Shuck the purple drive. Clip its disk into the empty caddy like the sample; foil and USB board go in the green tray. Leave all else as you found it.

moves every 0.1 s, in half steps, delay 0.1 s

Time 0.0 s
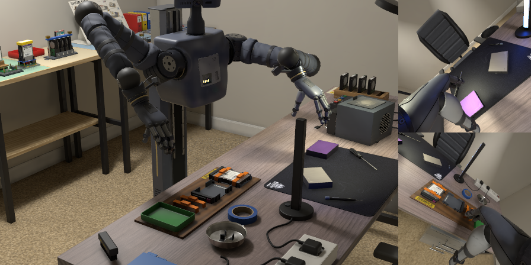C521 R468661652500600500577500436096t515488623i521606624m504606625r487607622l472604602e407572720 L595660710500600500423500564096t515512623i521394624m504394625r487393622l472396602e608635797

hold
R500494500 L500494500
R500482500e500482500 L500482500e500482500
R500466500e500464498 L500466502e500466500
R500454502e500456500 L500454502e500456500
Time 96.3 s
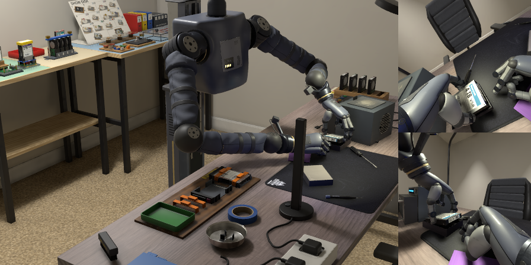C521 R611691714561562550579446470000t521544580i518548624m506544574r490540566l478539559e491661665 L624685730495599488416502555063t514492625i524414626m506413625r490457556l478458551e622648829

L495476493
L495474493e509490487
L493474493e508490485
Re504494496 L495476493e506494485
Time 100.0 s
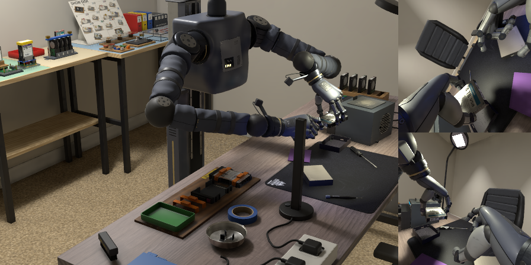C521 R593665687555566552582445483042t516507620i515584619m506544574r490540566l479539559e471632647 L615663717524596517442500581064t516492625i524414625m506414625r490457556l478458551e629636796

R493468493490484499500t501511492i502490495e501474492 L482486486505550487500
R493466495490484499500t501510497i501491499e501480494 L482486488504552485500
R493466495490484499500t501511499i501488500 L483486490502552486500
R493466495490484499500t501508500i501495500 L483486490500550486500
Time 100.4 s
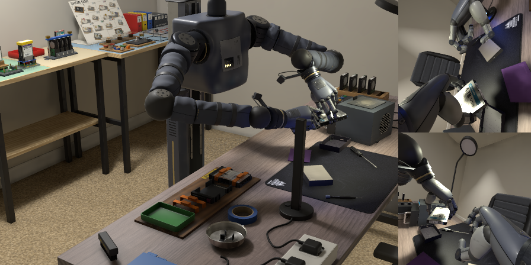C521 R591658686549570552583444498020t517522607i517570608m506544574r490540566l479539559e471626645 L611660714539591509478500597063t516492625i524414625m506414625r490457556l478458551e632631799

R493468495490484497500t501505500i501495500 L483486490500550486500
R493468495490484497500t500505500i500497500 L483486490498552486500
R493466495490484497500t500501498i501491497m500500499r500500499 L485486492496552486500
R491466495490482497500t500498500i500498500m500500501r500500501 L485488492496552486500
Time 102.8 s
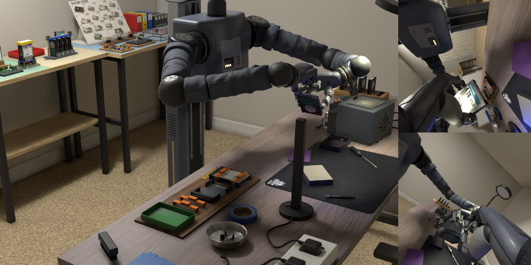C521 R584626682533580550547440565004t518533606i518561608m506544575r490540566l478539560e482615642 L593642695451546426584501445063t516492625i524414625m506414625r490457556l478458551e631629792

L498498502500500500500
hold
hold
hold
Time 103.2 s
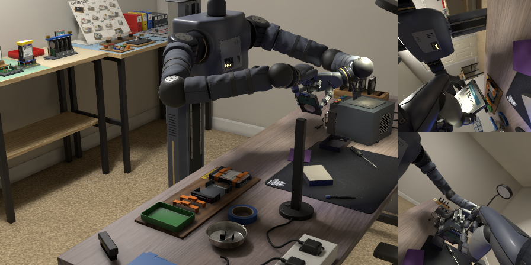C521 R584626682533580550547440565004t518533606i518561608m506544575r490540566l478539560e482616642 L593641695448545428581501442063t516492625i524414625m506414625r490457556l478458551e630628790

R503514510500500498500
R506526517502502496500
R508524517
R508518513
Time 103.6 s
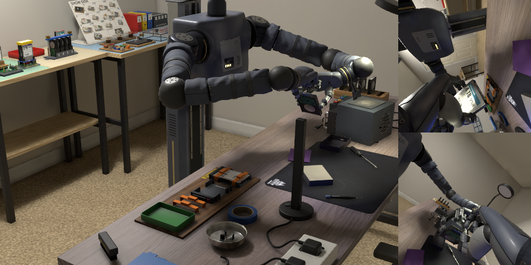C521 R585629684534579550547439564004t518533606i518561608m506544575r490540566l478539560e482617642 L593641695448545428581501442063t516492625i524414625m506414625r490457556l478458551e630628790

R505514511
R505512507
R502506504
R500502502
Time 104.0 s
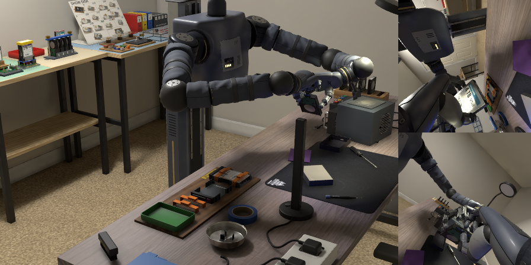C521 R586632686535579550547439564004t518533606i518561608m506544575r490540566l478539560e483619643 L593641695448545428581501442063t516492625i524414625m506414625r490457556l478458551e630628790

hold
Lt501450485
Rt500504500i500496500
Rt500505500i500495500
Ri500495500
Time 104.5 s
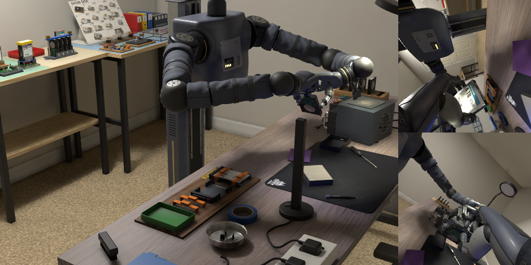C521 R586633687535579550547439564003t518534606i518560608m506544575r490540566l478539560e483619643 L593642695448545428581501442063t515492625i524414625m506414625r490457556l478458551e630628790

Ri501495500
Rt500496500i501495500
Rt500497500i500500499
Rt501509494i501492494m500500498r500500499l501500499
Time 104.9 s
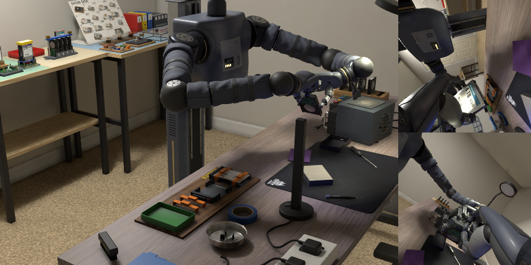C521 R586633687535579550547439564000t518536607i519553608m506544574r490540566l478539560e483619643 L593642695448545428581501442063t515492625i524414625m506413625r490457556l478458551e630628790

Rt503523485i504482486m500500497r500500497l501500497
Rt504528479i506477481m500500497
Rm500500497r500500497l501500497
Rt504528478i506476479m500500497r500500497
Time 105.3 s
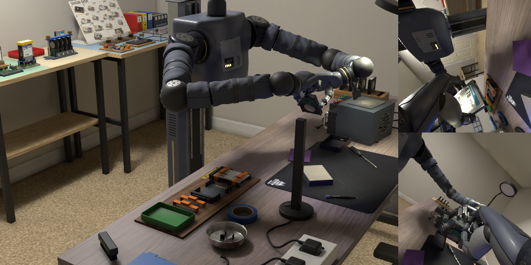C521 R586633687535579550547439564000t518537606i519553607m506544572r490540563l479539557e483619643 L593642695448545428581501442063t514491625i524414625m506413625r490457556l478458551e630628790

Rm500500497r500500497l501500498
Rm500500497r500500497l500500498 Lt504450485m500527493
hold
Rm500500497r500501497l500500498
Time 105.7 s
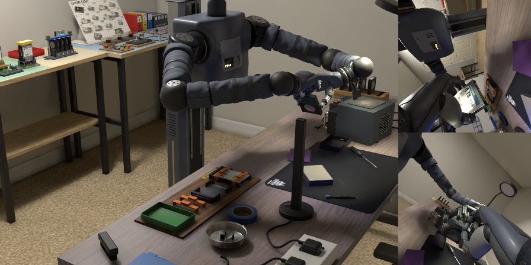C521 R586633687534579550547439564000t518537607i519553607m507544568r491540560l479539554e483619643 L593642695448545428581501442063t514492625i524414626m507413625r490457556l478458551e630628790

hold
R498496500i506475478m500500497l500501498
R498494496
R497492494m500501498r499501499l500501499
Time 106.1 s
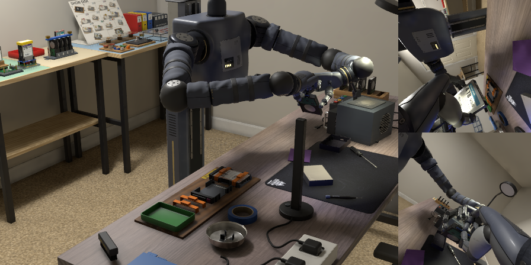C521 R586632687534579550547439564000t518537607i519553608m507544565r491541557l479540552e483619643 L593641695448545427582501442063t514492625i524414626m508413625r490457556l478458551e630628790

R495490495
R495488495 Lt505450485
R495486493t504527476i506475477r500502499l500501499
R495486491
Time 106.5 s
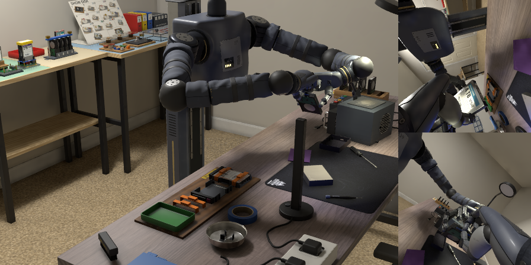C521 R586631686534579550547439564000t518538608i519553608m507545563r490541556l478540551e483618643 L592641694448545427582501442063t513492625i524414626m507413625r490457556l478458551e630628789

R495484491 Lt508450485
R494478487
R492472483
R488474485t506530474i507473474
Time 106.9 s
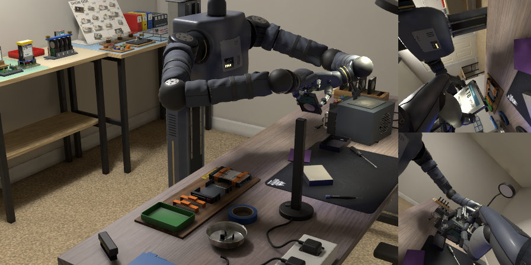C521 R585629684535579550547439564000t517538608i519553608m507545563r490543556l478541551e482617642 L592641694448545428582501442064t516492625i524414626m507414625r490457556l478458551e630628790

R488476485
R493484491
hold
hold
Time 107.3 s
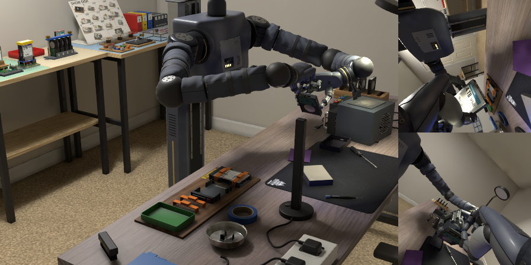C521 R583624681535579550547439564000t517538608i519553608m507545563r490543556l478541550e480615642 L593641695448545428581501442063t518492625i524414626m508414625r490457556l478458551e630628790

hold
R498500500
B500500502
B500500507
Lt502450485m498526493 B500500516
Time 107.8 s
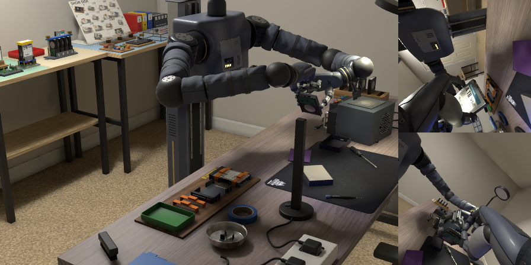C521 R583624682534579551547439564000t517538608i519553608m507545563r490543556l478541550e480615642 L593641695448545427582501442063t518492625i524414626m508414625r490457556l478458551e630628790

B500500525
R502500504 B500500532
B500500539
R502500502 L502500502 B500500546
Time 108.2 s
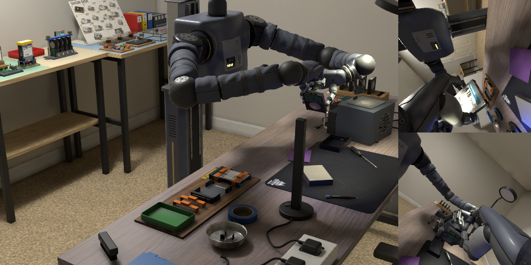C521 R591624688530579553541439567000t517538608i519553608m507545563r490543556l478541550e490615641 L600641702454545423586501449063t517492625i524414626m506414625r490457556l478458551e629628798

B500500553
B500500559
L500498504 B500500564
Lt501450485 B500500568
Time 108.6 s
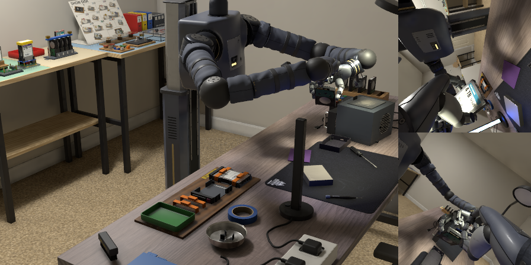C521 R605624704521579558529439573000t517538608i519553608m507545563r490543556l478541550e512616640 L611642719468545417593501464063t517492625i524414626m506414625r490457556l478458551e625628818

B500500572
B500500576
B500500579
B500500581
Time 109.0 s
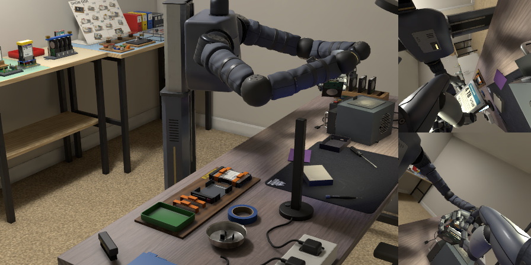C521 R619624728507579561512439578000t517538608i519553608m507545563r490543556l478541550e543616645 L622642745488545412599501486063t516492625i524414626m506414625r490457556l478458551e613628843

R498498502 B500500581
R498498502 B500500581
B500500580
B500500579
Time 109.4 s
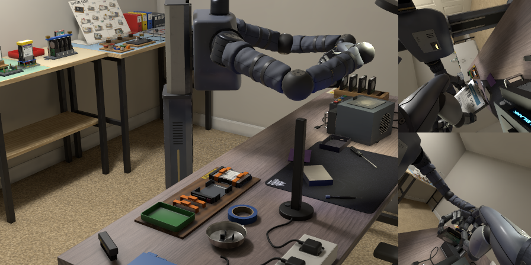C521 R628624758492579561492439579000t517538608i519553608m507545563r490543556l478541550e575615658 L627642775510545411599501511063t516492625i524414626m506414625r490457556l478458551e593628868

B500500577
B500500574
B500500569
B500500564
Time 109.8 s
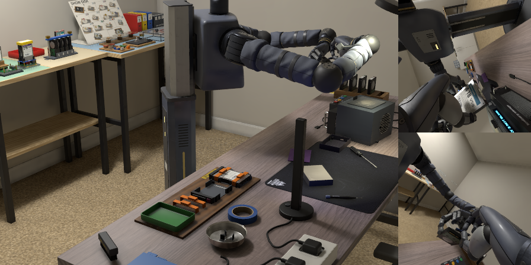C521 R629624788478579557474439575000t517538608i519553608m507545563r490543556l478541550e601615678 L624642803530545416594501534063t516492625i524414626m506414625r490457556l478458551e570628886

B500500559
R500500498 B500500554
L500498498t501450485 B500500547
B500500540
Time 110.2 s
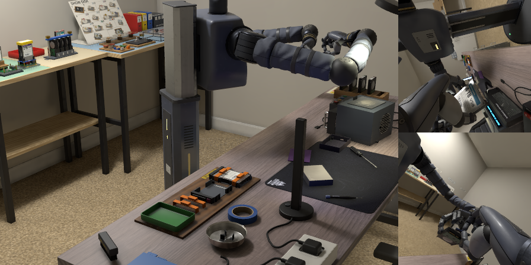C521 R626624809468579552461439569000t517538608i519553608m507545563r490543556l478541550e618615697 L618642824545545423586501550063t516492625i524414626m506414625r490457556l478458551e549628896

R500500498502500500500 B500500532
R500500496 B500500525
B500500517
R500498498 L500500496 B500500509
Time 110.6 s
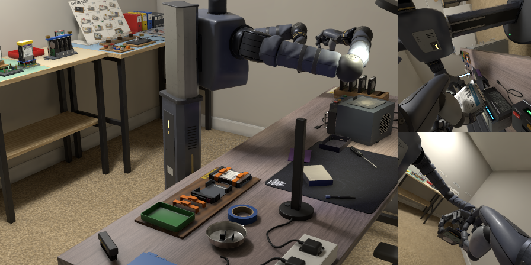C521 R622624820464579550455439565000t517538608i519553608m507545563r490543556l478541550e626616709 L613641834552545427581501558063t514492625i524414626m506414625r490457556l478458551e536628900

B498500502
L500498498 B492500499
B482500499
L496496498 B471500500
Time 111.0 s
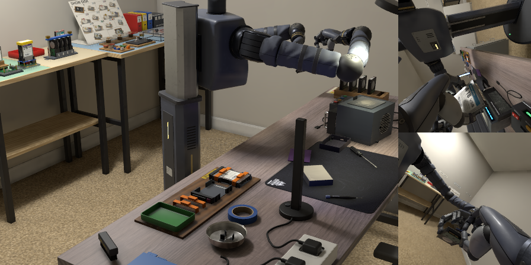C521 R621625820463579549455438564000t517538608i519553608m507545563r490543556l478541550e626616710 L611642833552545428581501559063t514492625i524414626m506414625r490457556l478458551e533628900

B462500500
B455500499
B448500499
B442500500
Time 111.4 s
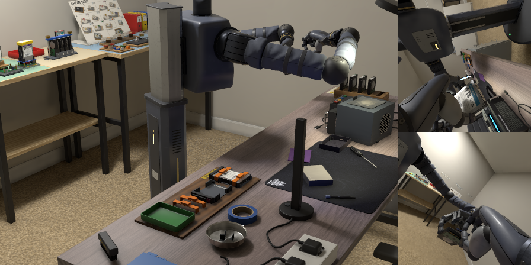C521 R605624810463579549454438564000t517538608i519553608m507545563r490543556l478541550e612616702 L596642824552545428581501559063t514492625i524414626m506414625r490457556l478458551e520628891

B438500500
Lt504450485 B435500500
B433500500
B433500500
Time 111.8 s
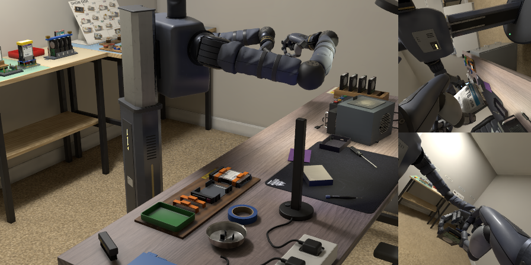C521 R582624795463579549454438564000t517538608i519553608m507545563r490543556l478541550e589616687 L572642809552545428581501559063t515492625i524414626m506414625r490457556l478458551e497628876

B435500500
B437500500
B441500500
B447500500
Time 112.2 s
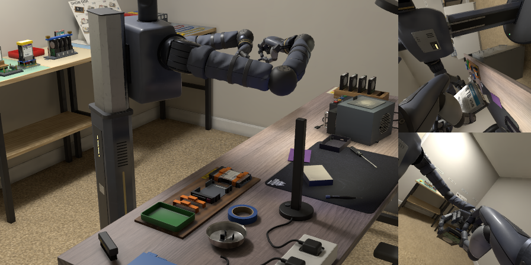C521 R557624779463579549454438564000t517538608i519553608m507545563r490543556l478541550e565616672 L548641793552545428581501559063t515492625i524414626m506414625r490457556l478458551e473628861

B453500500
B461500500
B470500500
B479500500
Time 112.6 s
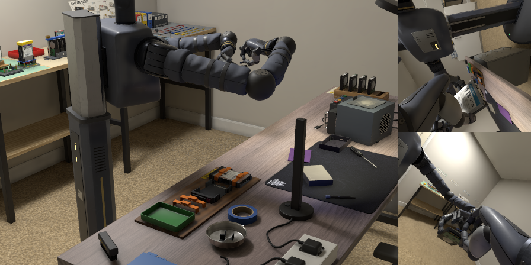C521 R540624769463579549454438564000t517538608i519553608m507545563r490543556l478541550e547616660 L531641782552545428581501559063t515492625i524414626m506414625r490457556l478458551e455629849

B488500500
B496500498
B500500493
B501500484
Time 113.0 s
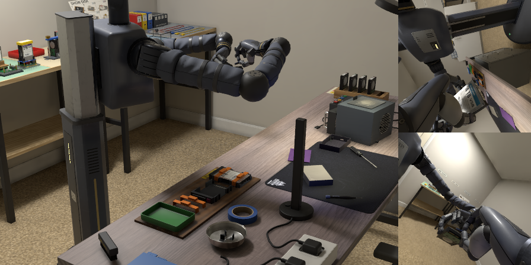C521 R537624766463579550455438564000t517538608i519553608m507545563r490543556l478541550e542616657 L528641780552545427581501559063t515492625i524414626m506414625r490457556l478458551e450628846

B500500475
R499498494 L500498496 B500500466
L500498496 B500500459
B500500451
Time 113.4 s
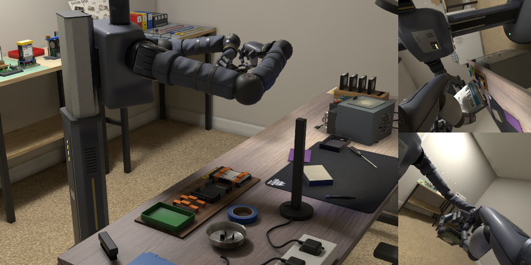C521 R540624756468579552460439568000t517538608i519553608m507545563r490543556l478541550e537616648 L532641771546545423586501551063t515492625i524414626m506414625r490457556l478458551e458629844

B500500445
R500500498500502500500 L500498498t505450485 B500500438
B500500433
B500500428
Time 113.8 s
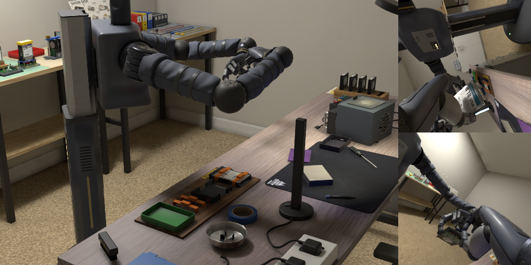C521 R544624734478579557474439574000t517538608i519553608m507545563r490543556l478541550e522616630 L539642750531545416594501535063t516492625i524414626m506414625r490457556l478458551e478629836

B500500425
B500500422
L498498500 B500500421
L498498498 B500500420
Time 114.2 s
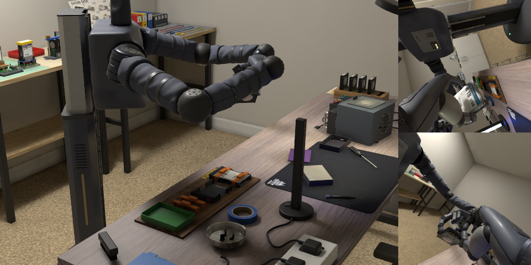C521 R543624705492579561492438578000t517538608i519553608m507545563r490543556l478541550e497616609 L542642721511545411599501513063t516492625i524414626m506414625r490457556l478458551e502628819

B500500420
B500500420
B500500422
B500500426
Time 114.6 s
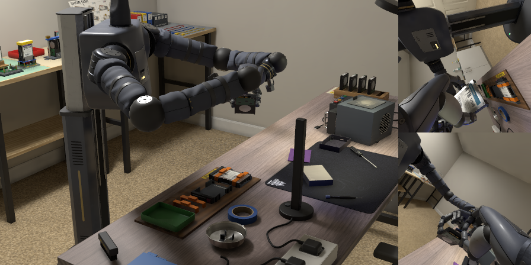C521 R535624675507579561511438578000t517538608i519553608m507545563r490543556l478541550e467616594 L537642692489545412599501488063t516492625i524414626m506414625r490457556l478458551e523629796

B500500431
B500500435
Lt502450485 B500500440
B500500447
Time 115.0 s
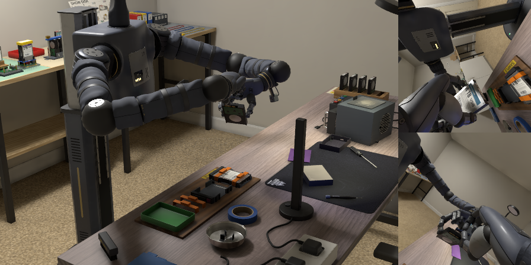C521 R522624652520579558527438574000t517538608i519553608m507545563r490543556l478541550e437616587 L528642668470545416594501467063t516492625i524414626m506414625r490457556l478458551e536629773

L500498504 B500500454
B500500462
R500498504 B500500470
B500500479
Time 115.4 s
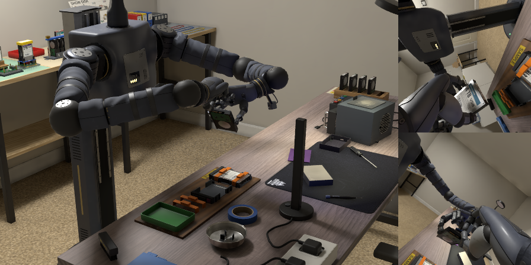C521 R512624641527579555536438570000t517538608i519553608m507545563r490543556l478541550e417616586 L520641655460545420590501456063t516492625i524414626m506414625r490457556l478458551e542628755

B500500487
R502500502500498500500 L502500502
hold
hold
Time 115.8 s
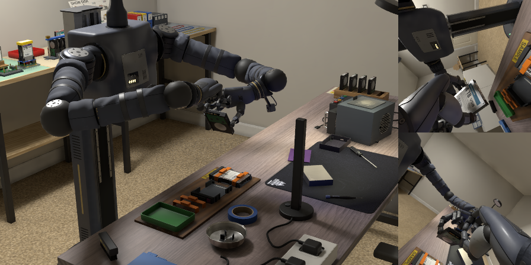C521 R509624637529579554539438568000t517538608i519553608m507545563r490543556l478541550e411616586 L517642651457545422588501452063t516492625i524414626m506414625r490457556l478458551e543629750

hold
hold
R482528466487496508500 L513518541519504490500
R466558432471490513500 L530538581538506477500
